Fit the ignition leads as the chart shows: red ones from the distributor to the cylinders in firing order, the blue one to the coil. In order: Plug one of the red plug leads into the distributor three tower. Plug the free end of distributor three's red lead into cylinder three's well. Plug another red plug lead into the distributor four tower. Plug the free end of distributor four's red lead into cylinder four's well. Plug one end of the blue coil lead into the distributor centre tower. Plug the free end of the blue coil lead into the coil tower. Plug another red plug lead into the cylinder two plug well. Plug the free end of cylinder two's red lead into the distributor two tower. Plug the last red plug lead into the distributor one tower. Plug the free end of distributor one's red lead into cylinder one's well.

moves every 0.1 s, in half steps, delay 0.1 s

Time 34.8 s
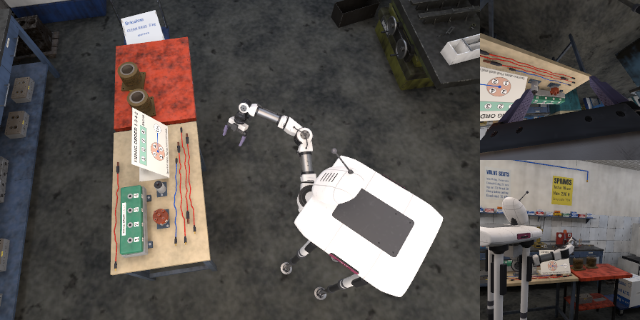C565 R468923483466582454580500440110e567891469

B573498568
B572498566
B570498564
B568498563
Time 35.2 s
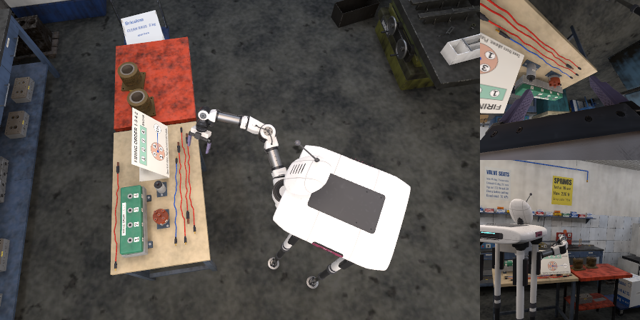C565 R418923468476582448591500458110e518891474

B566498561
B563497559
B560497556
B558497554
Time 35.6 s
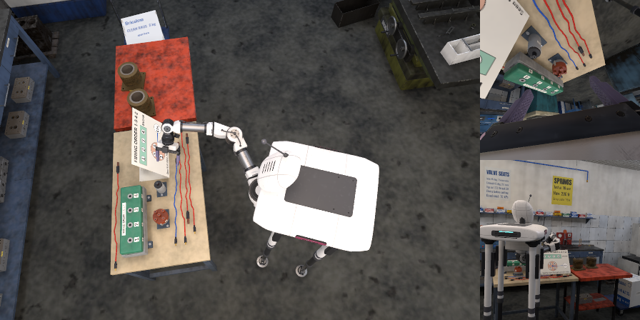C565 R376924447485582445597500475110e474891471

B555498551
B552498548
B549498545
B545497542
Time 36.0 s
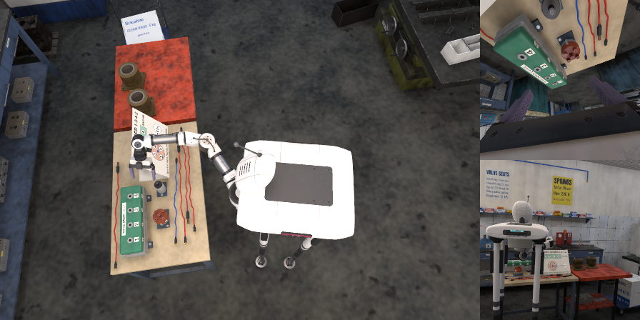C565 R345924423494582443599500490110e438891461

B542497539
B538497535
B534498532
B530498528
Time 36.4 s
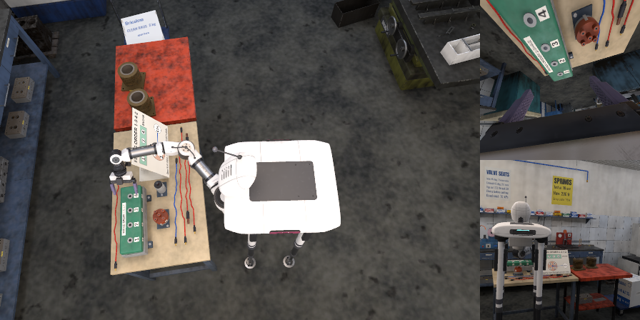C565 R324923402501582443600500501110e411891451

B527498525
B523498521
B518499517
B514499513
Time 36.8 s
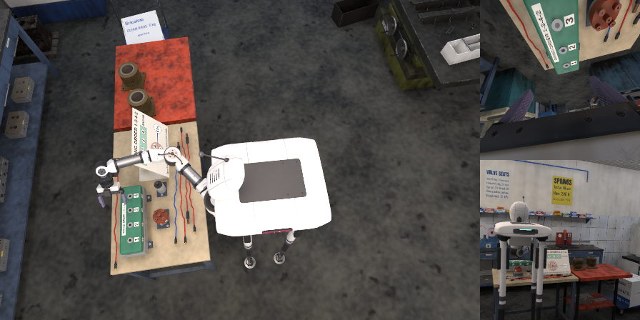C565 R311924387505582443600500509110e395891442

B510499509
B506500505
hold
hold
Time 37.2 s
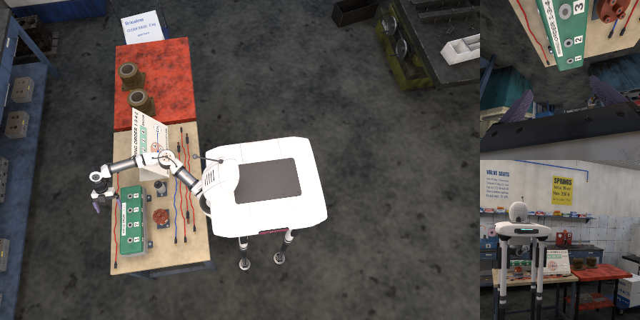C565 R307924381507582443599500512110e389891439

hold
hold
hold
hold
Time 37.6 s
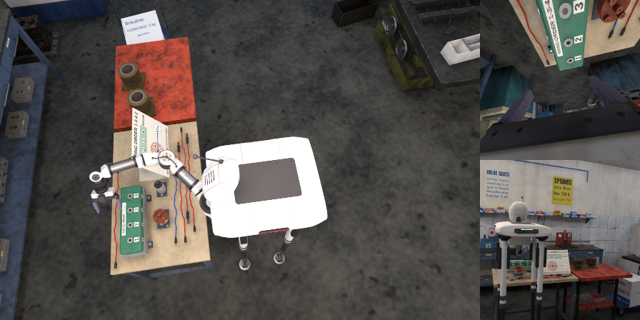C565 R307923381507582443599500512110e389891439

hold
R492528476500498500460
R482556449497494500460
R478574432497492500460
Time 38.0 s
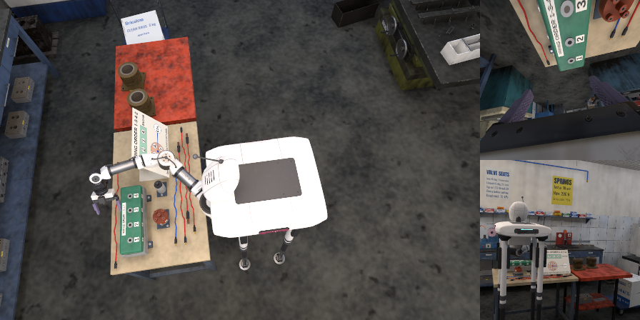C565 R306927377507582443599500513110e388892438

R475576432497492500500e460536462
R475576429497492500460
R477576428498492501460
R477578428498492501460
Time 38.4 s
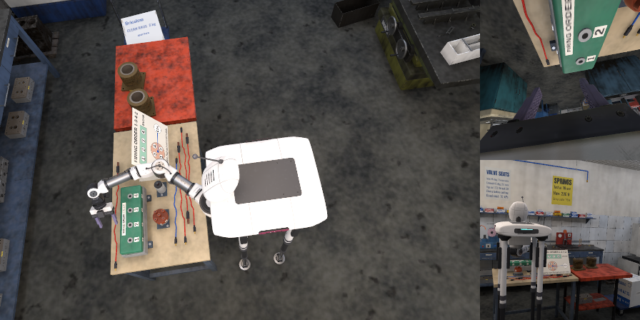C565 R301943362512580442598500519067e379900430

R477576428498494501471
R477574425499494498500e467536438
R479574424497494500500
R481574423498494501500
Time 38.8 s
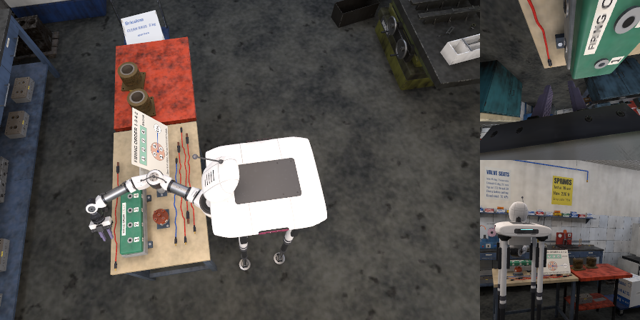C565 R296959347515580441597500525031e371910418

R482574424498494501500
R485576425500496500500
R488580432500496500500
R492582449e491540437
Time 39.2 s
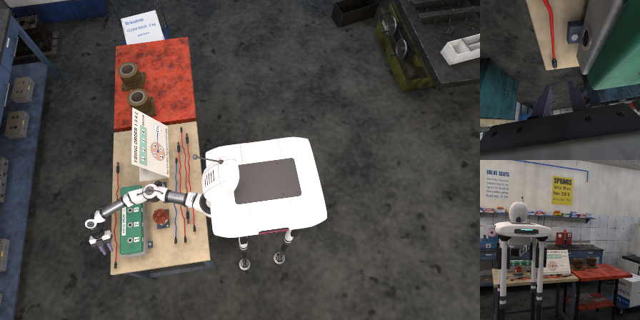C565 R292975331518579441596500529031e365919402

R497580465e499536454
R500564480e502532472
R501546492e500524483
R499524498e502510493
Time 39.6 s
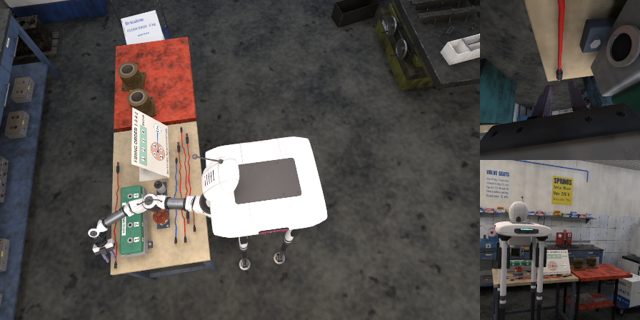C565 R292990324519579441595500530031e364928391

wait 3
R500500500
hold
hold
R509512481488504497493
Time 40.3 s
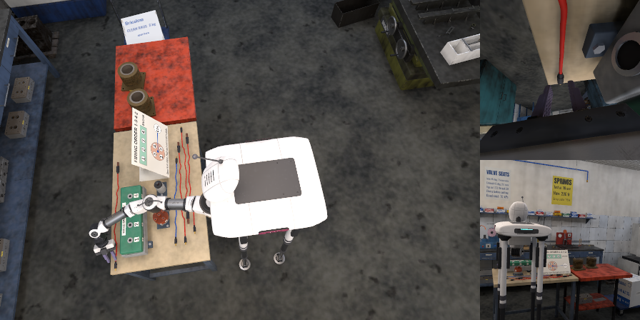C565 R292992324518579441596500530031e364929390

R516522464478508494500
R515530467481508494500
R509528479490504497500
R505526489
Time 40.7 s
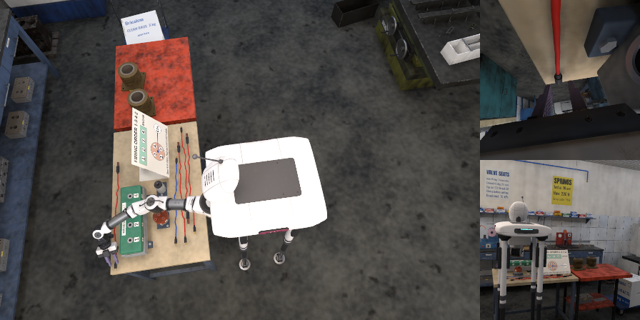C565 R294996319518572433597500526031e366935391

R502524493
R500516497
hold
R500502500
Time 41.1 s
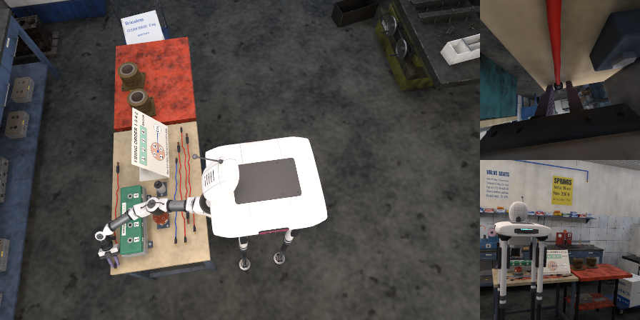C565 R295999317518571432597500526024e366938388

R500502500500500500476
hold
hold
hold
hold
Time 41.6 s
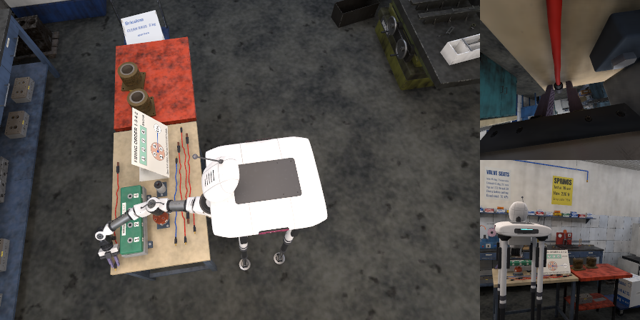C565 R295999317518570431597500525019e366938388

hold
hold
hold
R500466500504502505500
R501428502507502512500e497448567
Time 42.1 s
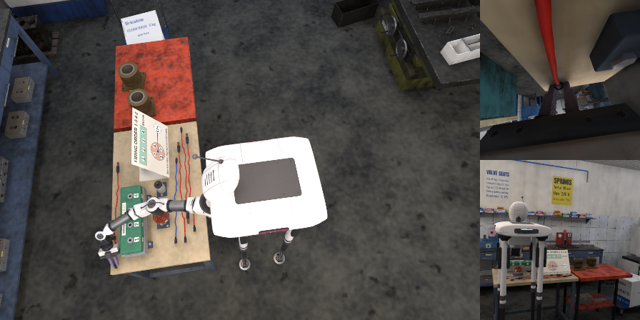C565 R295999317518570431597500525014e366938388

R502398506510502517500
R503394508511504519500
R503392510511502522500
R505394516509502523500e511416556
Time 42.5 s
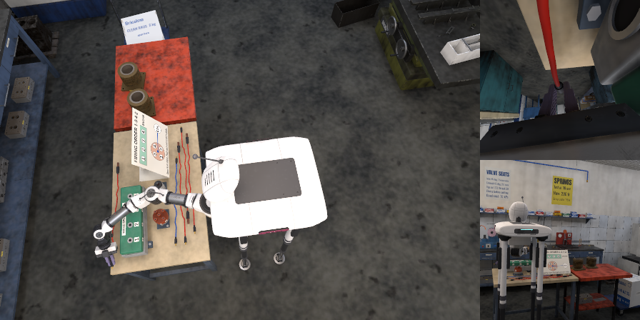C565 R295983318508577436597510523014e366925403

R507392522510500525500
R508394529511500529500
R508396531511500532500
R509398536511498532500e535416548
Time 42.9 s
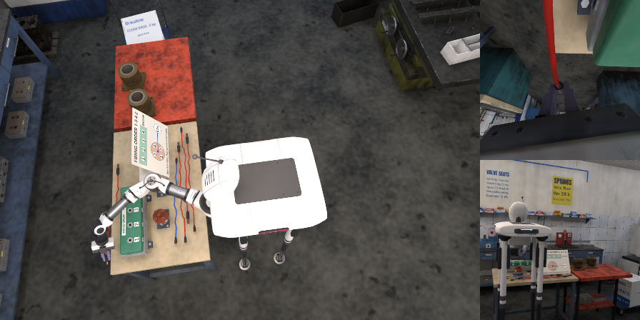C565 R296960322492581442593527524014e370907414

R509396536509496533500e541416547
R512394536508496534500e546424546
R512396536508494534500e545436541
R510394535508492534500e546442536
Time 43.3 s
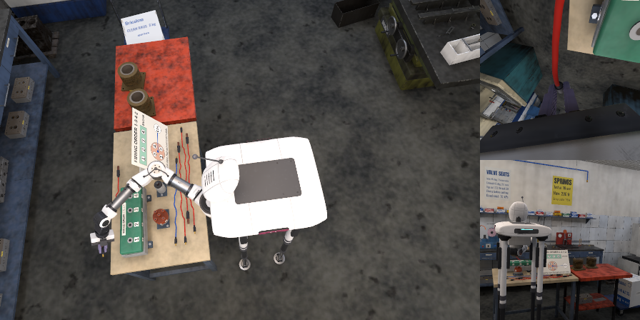C565 R298938330472581448584547528014e378890425

R509394533506490532500e540464535
R509394533508488531500e536484536
R511394532508488531500e528496532
R511394532508488531500e526498528
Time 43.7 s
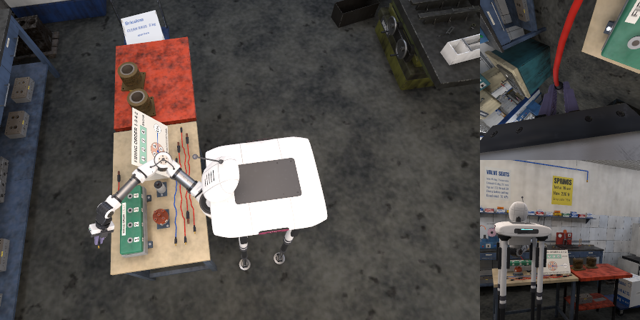C565 R300915337457575449568564537014e387882433

R512394533508486529500e527490523
R512392533510486527500
R512392531510484527500e514496512
R511392529510484527500e509500509
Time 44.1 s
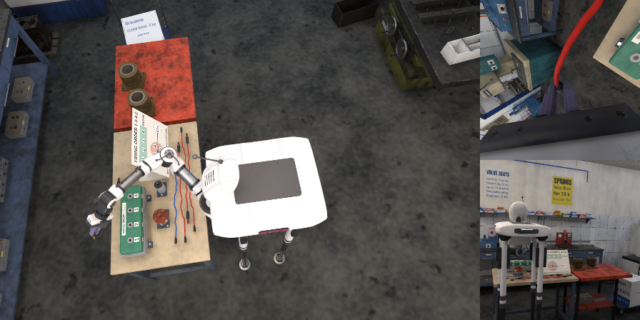C565 R303892344447568449549573547014e393880438

R512394531512484526500e512486503
R512394531513484525500e517472500
R514392529513484525500e505484496
R513392528512484526500e494494492
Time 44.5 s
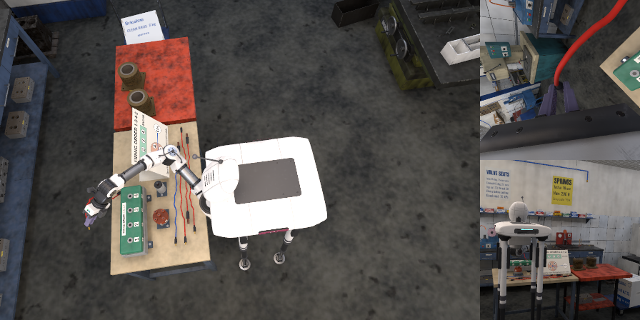C565 R306869350441562448529576558014e396877439

R513394528512484526500
R511394529512484526500
R513400525510486525500
R512412523508488521500e493486483
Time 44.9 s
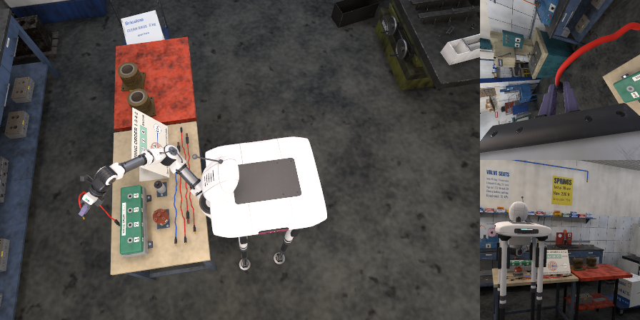C565 R309846357436555446507574567014e395874437

R509434519505490516500e488494484
R504456512504492512500
R501478504
hold
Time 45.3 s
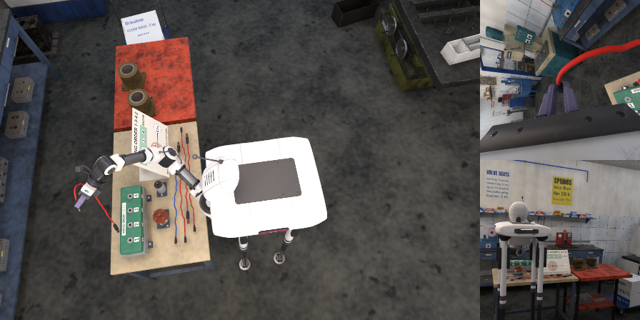C565 R311832361434549443493571570014e394872434

hold
R500500500
hold
B495499500
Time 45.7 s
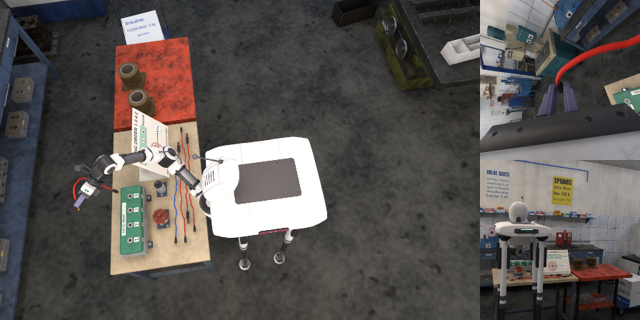C565 R311831361434549443492571570014e394872434

B485495500
B472491499
B459488499
B450485499
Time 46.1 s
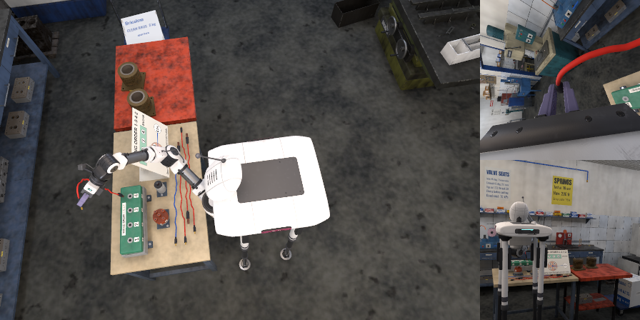C565 R316831363434549443492571570014e399872436

B443483499
B439481499
B438481499
B440482499
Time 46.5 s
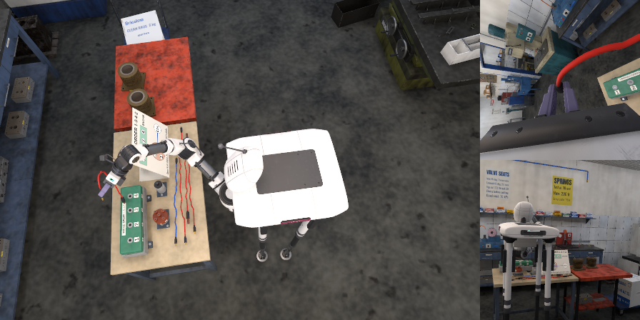C565 R339831373434549443492571570014e422872446

B445484499
B452486499
B462488499
B474492500
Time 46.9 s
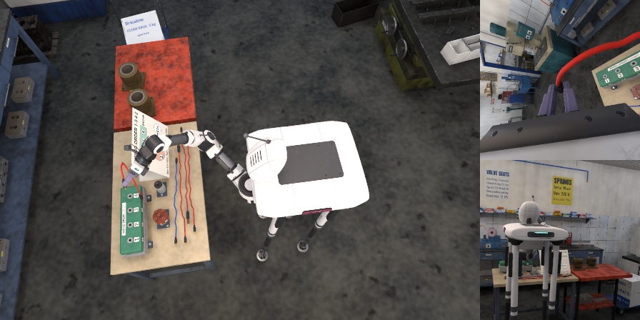C565 R362831384433549444492571570014e445872456

B487496500
hold
hold
hold
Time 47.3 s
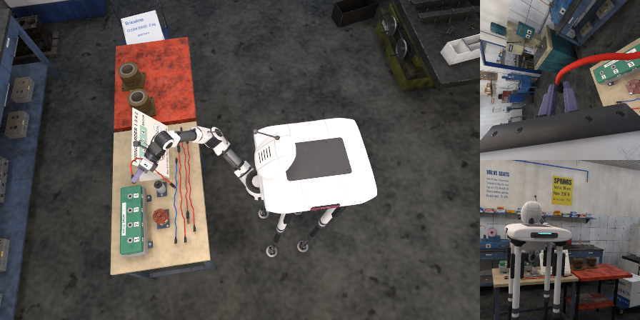C565 R369831387433549444493571570014e452872459

hold
hold
hold
hold
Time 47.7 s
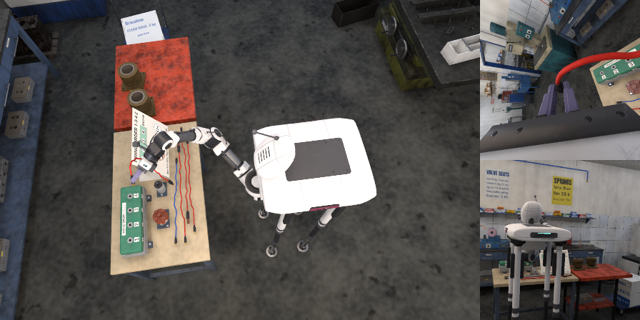C565 R369831387433549444493571570014e451872459

R502500506
R507502540
R513506575503498500500
R526512597506498501500e534526547
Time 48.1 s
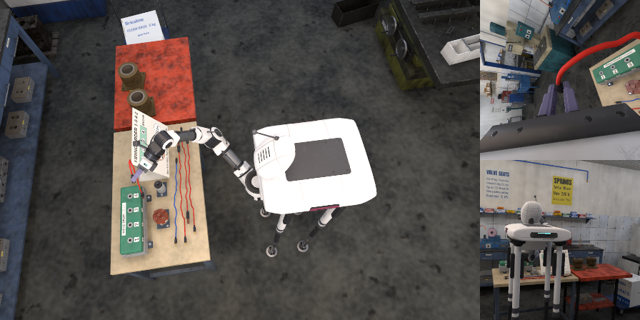C565 R369831390433549444493571570014e452873461

R543518600e546530556
R560526595504500499500e554538560
R567532588e555546559
R567542582504500499500e559552556
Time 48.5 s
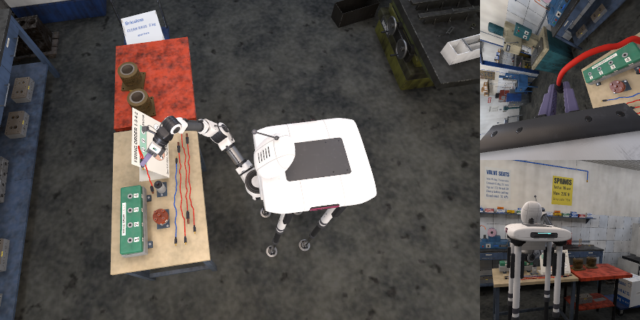C565 R378835410433550445492569572014e461879472

R564552577506498501500
R554566574506498501500
R541580569506498501500
R525592561506498501500e544582533
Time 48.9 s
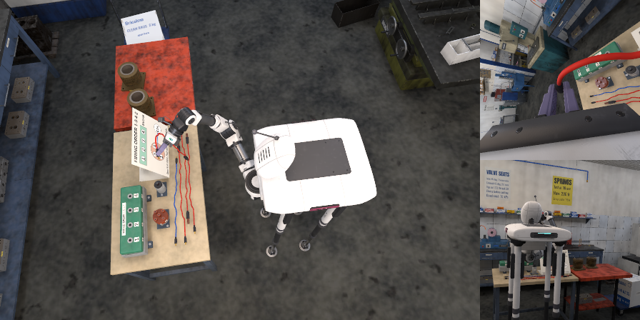C565 R391846427433551446491567574014e473893483

R512598553506498501500e538584524
R502604543507498500500e529584516
R492610530510498500500e523582508
R485612511513498501500e520574503
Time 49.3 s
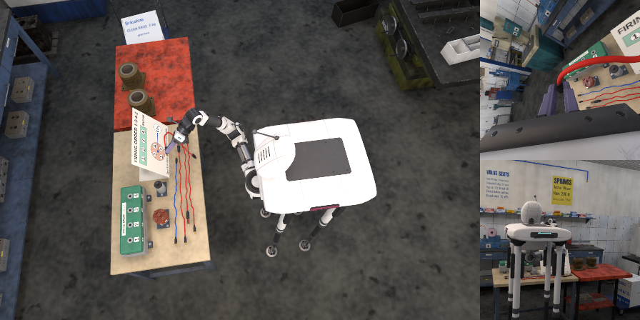C565 R394866439433552447490564576014e481911489

R482612493517500500500e514562499
R480608473522502499500e508552497
R478602457522504499500e501538494
R476594443523504501500e491526491
